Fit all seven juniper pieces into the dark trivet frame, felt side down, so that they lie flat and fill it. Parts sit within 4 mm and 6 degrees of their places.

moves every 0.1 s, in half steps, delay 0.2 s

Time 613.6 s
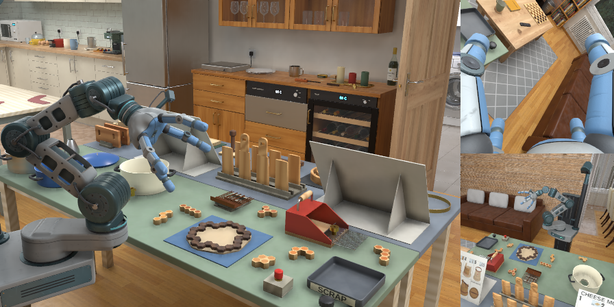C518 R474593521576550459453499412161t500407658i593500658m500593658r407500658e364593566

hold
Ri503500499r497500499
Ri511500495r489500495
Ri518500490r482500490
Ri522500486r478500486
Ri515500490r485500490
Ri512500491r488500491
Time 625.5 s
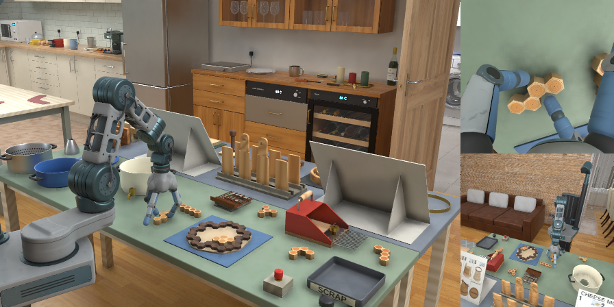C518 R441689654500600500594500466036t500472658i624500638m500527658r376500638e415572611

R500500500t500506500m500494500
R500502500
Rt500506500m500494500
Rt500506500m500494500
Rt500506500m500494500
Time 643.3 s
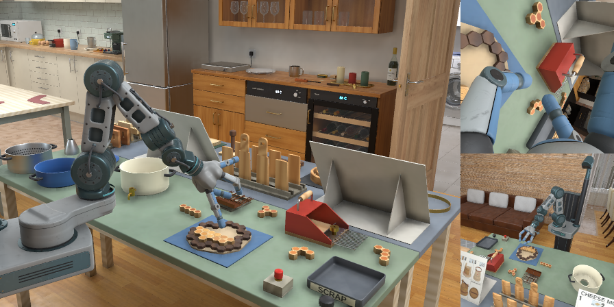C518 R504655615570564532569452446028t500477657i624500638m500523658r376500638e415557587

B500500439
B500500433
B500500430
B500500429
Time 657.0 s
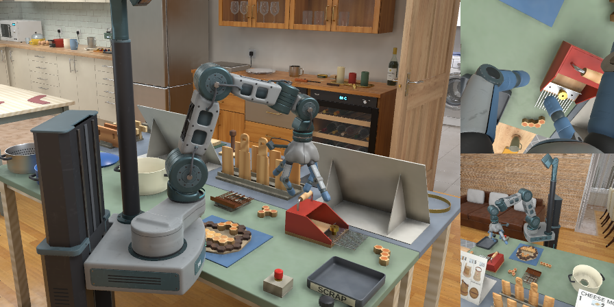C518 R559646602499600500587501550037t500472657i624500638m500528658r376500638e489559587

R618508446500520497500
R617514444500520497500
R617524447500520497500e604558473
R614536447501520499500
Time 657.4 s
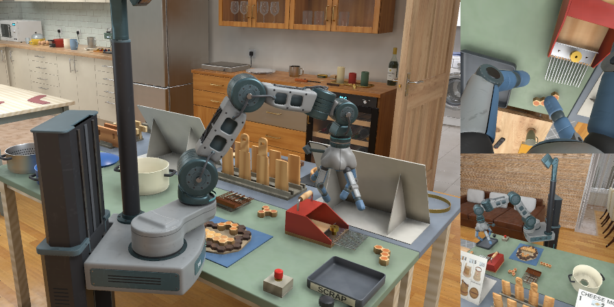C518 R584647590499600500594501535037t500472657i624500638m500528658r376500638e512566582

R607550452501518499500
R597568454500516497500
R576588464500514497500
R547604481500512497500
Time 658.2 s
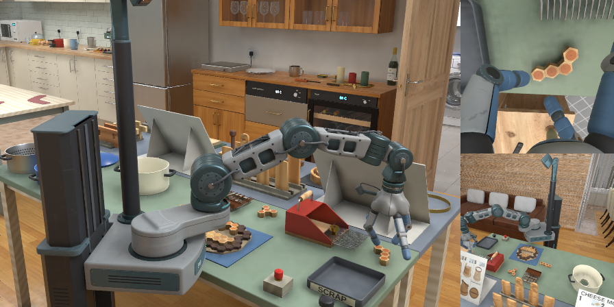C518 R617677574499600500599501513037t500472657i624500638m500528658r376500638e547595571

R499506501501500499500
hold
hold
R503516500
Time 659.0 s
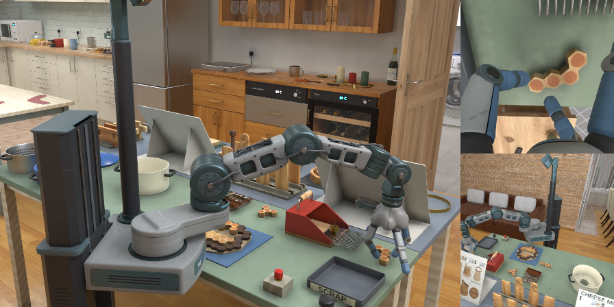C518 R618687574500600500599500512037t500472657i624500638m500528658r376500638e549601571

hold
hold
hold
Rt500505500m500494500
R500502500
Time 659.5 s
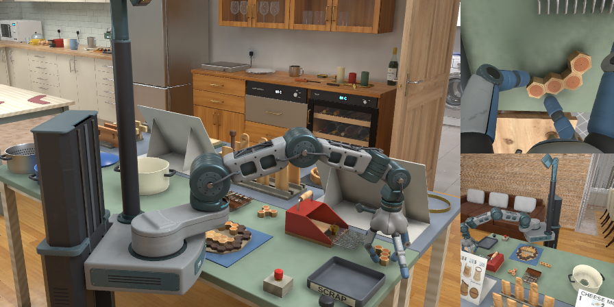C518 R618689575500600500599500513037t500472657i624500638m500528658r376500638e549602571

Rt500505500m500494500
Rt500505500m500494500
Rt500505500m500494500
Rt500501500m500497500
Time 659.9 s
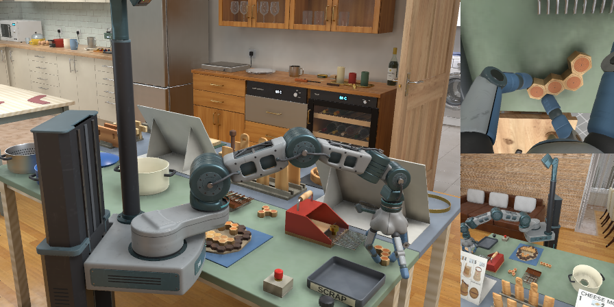C518 R618689575500600500599500513025t500478657i624500638m500522658r376500638e549602571

Rt500502498m500495497r501500500
Rt500506497i497500503m500490495r503500503e505492494
Rt500508496i493500506m500487493r507500506e507484490
R500500497i493500506m500488494e508482486
Rt500508496i493500506m500488494r507500505e505484486
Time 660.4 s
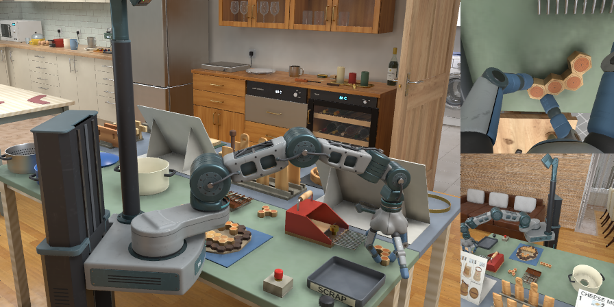C518 R618689575500600500599500513022t500479657i623500639m500519658r377500639e550601571

R500498500i493500505r507500505e506486484
R500490500t500508497i493500505r507500505e502488491
R499478499i493500505r507500505
R499460501500502500500i493500505r507500505
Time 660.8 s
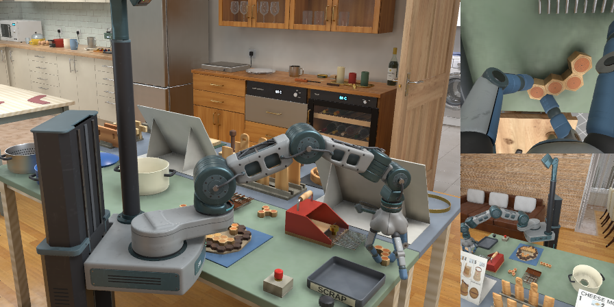C518 R618689575500600500599500513020t500480657i615500646m500519657r385500646e551598568

R499438501500510500500i494500504r507500504
R490412502500526500500i498500501r507500504
R474394511500540500500i501500499
R443396524500552500500i500500499r506500503
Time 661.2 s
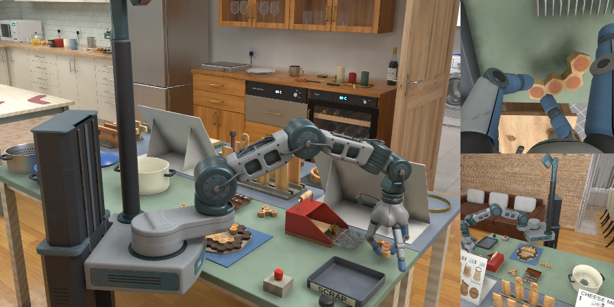C518 R618679575500600500600500507020t500480657i606500652m500519657r395500652e548590568

R417412537500560503500i497500501
R397434544500564503500i495500503r504500502
R387456548499568501500i493500504r503500501
R379472552499572501500
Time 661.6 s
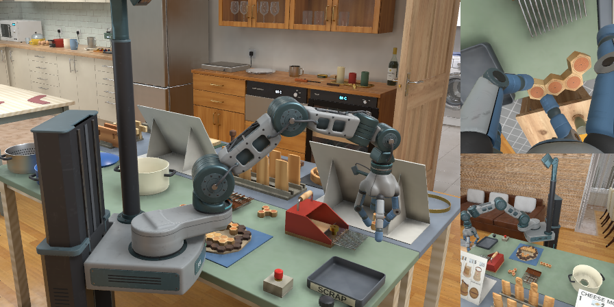C518 R607660579501600500596499473020t500480657i605500652m500519657r400500655e537578571

R376482552501572501500
R376492552501572501500e393464537
R376496552500572503500
R376498555500570503500
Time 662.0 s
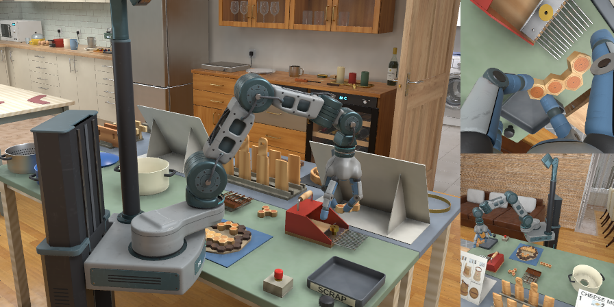C518 R582653590501600500570499428020t500480657i599500655m500519657r403500656e514564578

R378500550499568501500
R378500550499564501500
R376500555500556503500
R378500553500548503500
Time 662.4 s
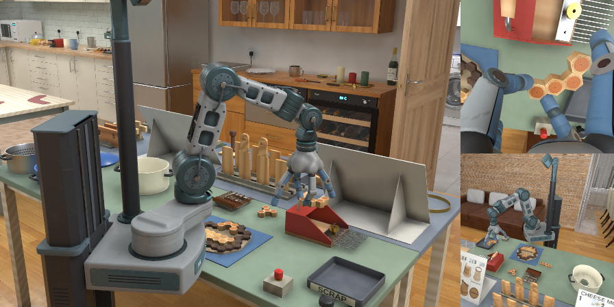C518 R555652601501600500524500403020t500480657i599500656m500519657r403500656e490558585

R378502550499536501500
R378504550499520501500
R379508552
R380516550
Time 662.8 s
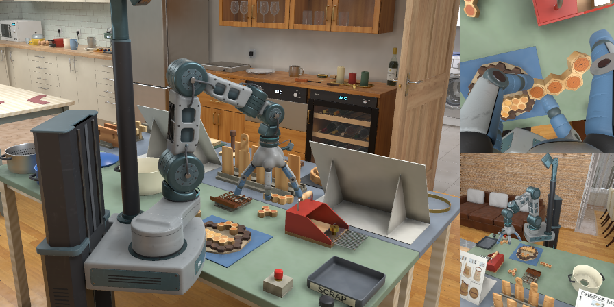C518 R528652613501600500488500401020t500480657i599500656m500519657r403500656e468556586

R383526550
R387540548
R398558542
R426582530
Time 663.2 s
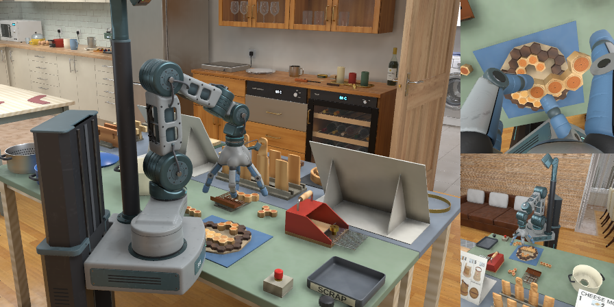C518 R502656624500600499484499401020t500480657i599500656m500519657r403500656e452556585

R455592519
R482578508
R496554502
R501526499
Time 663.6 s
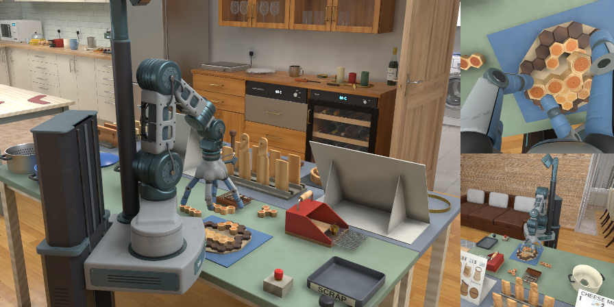C518 R485672631500600499485499401020t500480657i599500656m500519657r403500656e453557592

R501508499
hold
hold
hold
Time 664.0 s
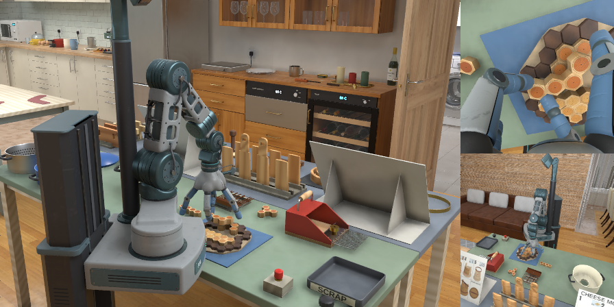C518 R484680631500600499485499401020t500480657i599500656m500519657r403500656e457558597

hold
R504500501 B499500500
R508500500 B497500500
R514498499 B493500500
R520498496 B490500500
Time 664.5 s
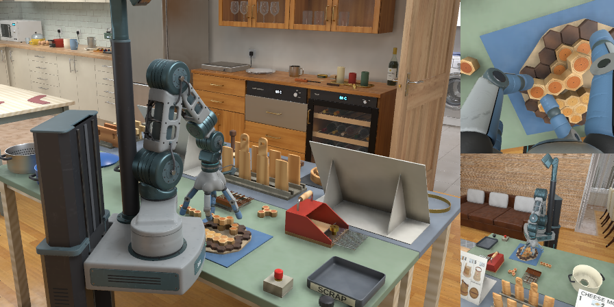C518 R485680631500600500485500401020t500480657i599500656m500519657r403500656e457558597

R522500496 B489500501
R525500496 B488500501
R527500497 B486500500
R527500497 B486500500
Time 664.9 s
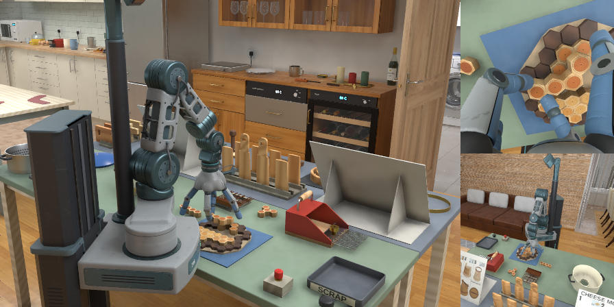C518 R485680631500600500485500401020t500480657i599500656m500519657r403500656e455558598

R524500498 B488500500
R522500496 B490500500
R517498496 B491500500
R510498498 B494500500
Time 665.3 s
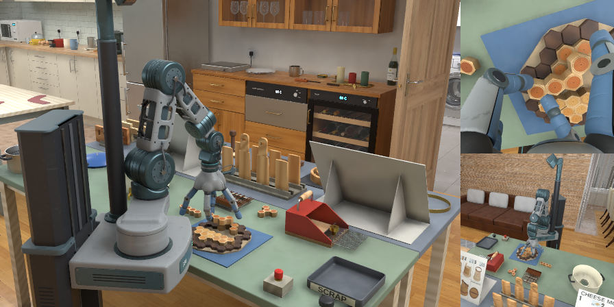C518 R485680631500600500485500401020t500480657i599500656m500519657r403500656e453558599

R506500500
hold
hold
hold
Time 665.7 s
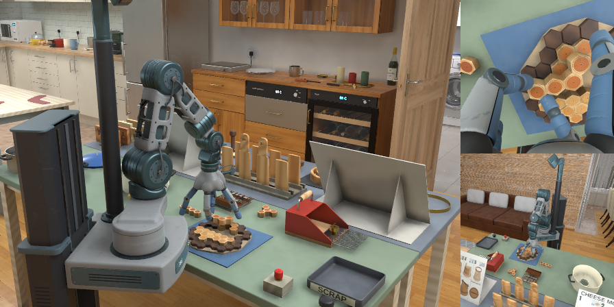C518 R485680631500600500485500401020t500480657i599500656m500519657r403500656e452558599

Rt500507497i502500499r494500497
Ri505500497
Ri506500497r494500497
Ri506500497r494500497
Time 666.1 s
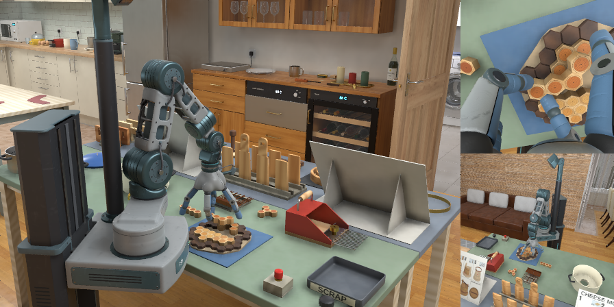C518 R485680631500600500485500401020t500480657i599500655m500519657r401500655e453558599

Ri506500497r494500497
Ri505500497r495500497
Ri503500498r495500497
Rr495500497
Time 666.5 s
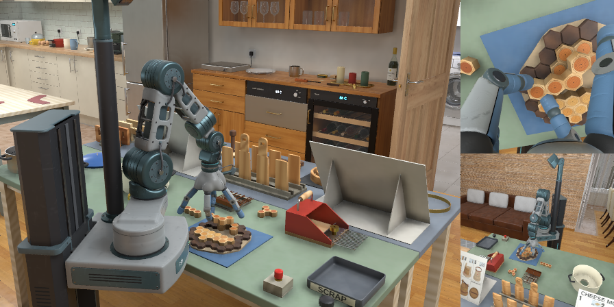C518 R485680631500600500485500401020t500480657i607500651m500519657r394500651e453558599

Ri502500499r495500496
hold
hold
R495500493500502497500
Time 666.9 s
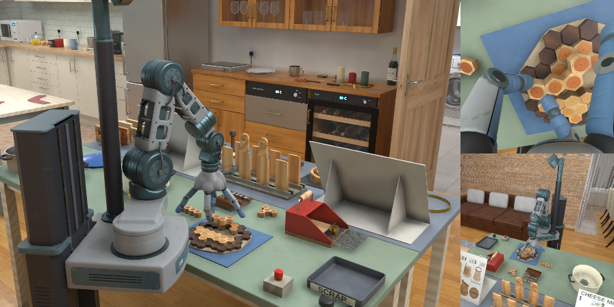C518 R485680631500600500485500401020t500480657i610500649m500519657r388500647e453558599

R491500486500504494500
R490500488500506494500
R493504493498504496500
R497506497
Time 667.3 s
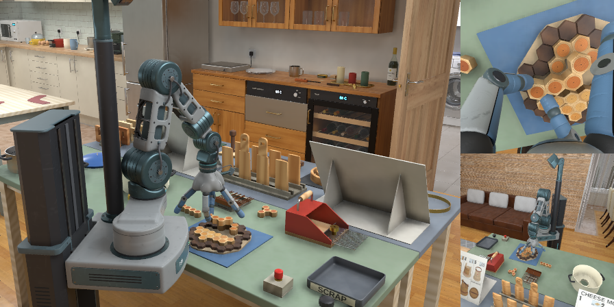C518 R484680629502600500483500401020t500480657i611500649m500519657r387500646e451558598

R499508499
R500510500
R500514500
R500520500
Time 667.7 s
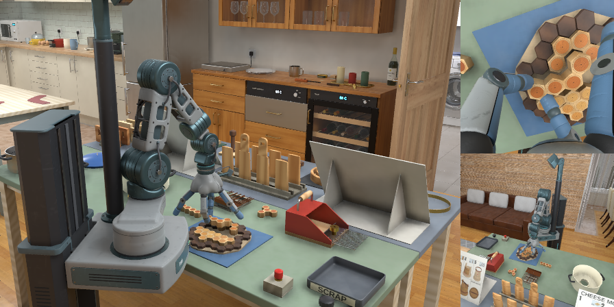C518 R483681629504600499482500402020t500480657i611500649m500519657r387500646e450558599

R499522499
R500516497
hold
R500500500
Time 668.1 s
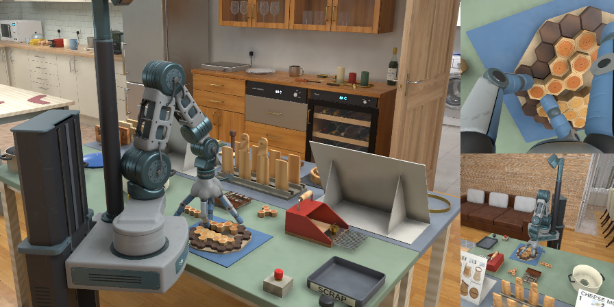C518 R483686629504600499482499402020t500480657i611500649m500519657r387500646e453559602

hold
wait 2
R500500500t500504498i501500499m500494497r497500498
R500502500t500499500i499500500m500499500r499500500
Rt500498500i499500500m500502500r501500500
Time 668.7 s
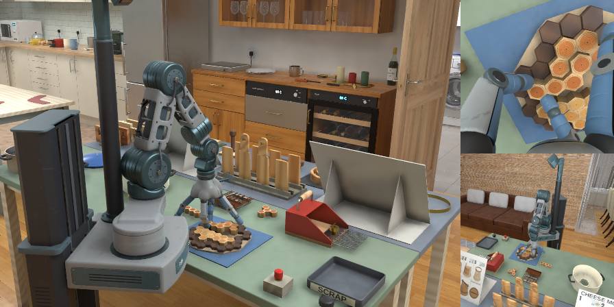C518 R483686629504600499482499402020t500480657i611500649m500519657r387500646e454559602

Rt500496500i499500500m500504500r502500501
Rt500496500i499500501m500504499
Ri498500502
R500498500t500494500i501500500m500506500r498500499
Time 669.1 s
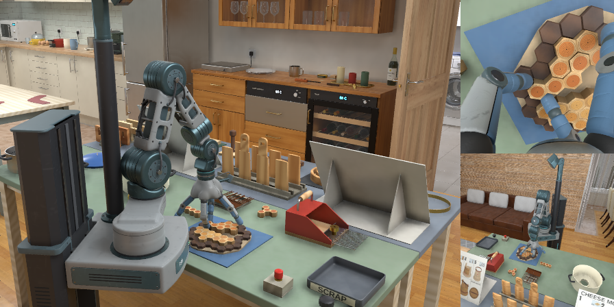C518 R483686629504600499482500402025t500478657i610500649m500522658r387500646e454559603

R500480500t500481500i509500493m500517500r493500496
R504462501500498500500t500485500i508500494r492500494
R517454508500490500500t500491500i507500495m500511500r493500495e475492477
R538454521500478500500i506500495r495500496e494498492
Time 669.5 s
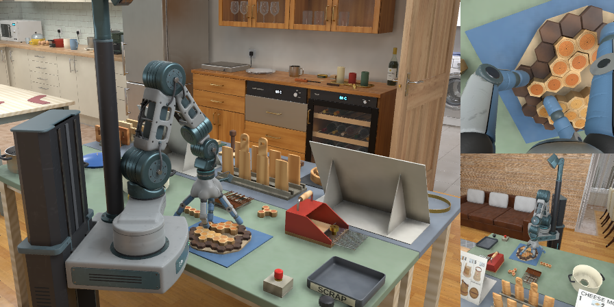C518 R483684629504600499482500402042t500468657i611500649m500529657r384500645e452559601

R571466541499456501500i507500494e536506514
R600480554497438503500
R614492562499426504500r499500499
R614496565500418503500i502500498
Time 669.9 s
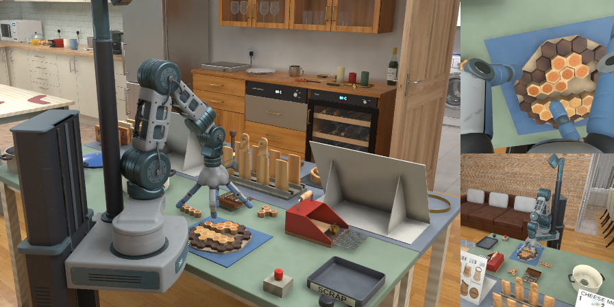C518 R494675635503600499506499400062t500459657i621500641m500540657r377500639e457559602

R616500563500414503500
R617506565500416503500
R613512563501424501500
R601520558503436500500
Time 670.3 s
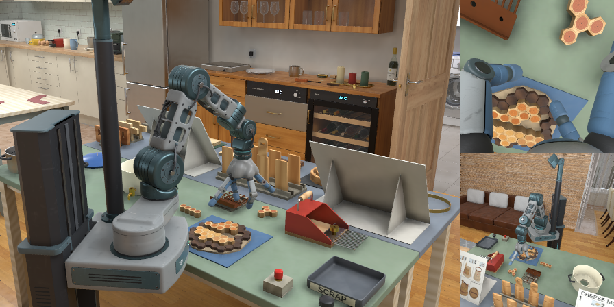C518 R516674647501600499557499418062t500459657i624500639m500540657r376500638e474565609

R571532541503456500500
R539540522503476500500
R516528509503490497500
hold
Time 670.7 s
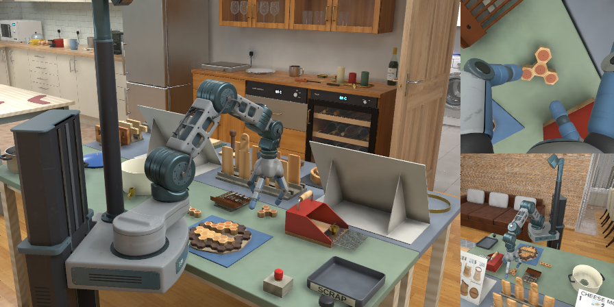C518 R538680659499600499589501454062t500459657i624500638m500540657r376500638e494579617

hold
hold
R501516501500500500500
R501532501
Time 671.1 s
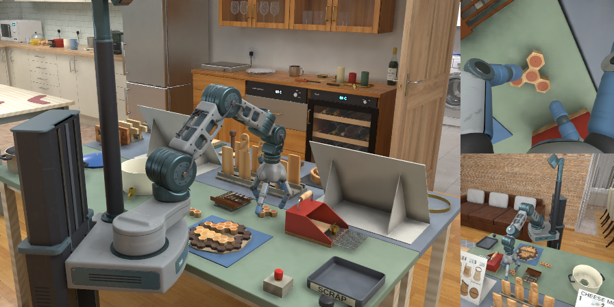C518 R539682660500600500590500457062t500459657i624500638m500540657r376500638e494579618

R501534501
R500524500
R499512499
hold
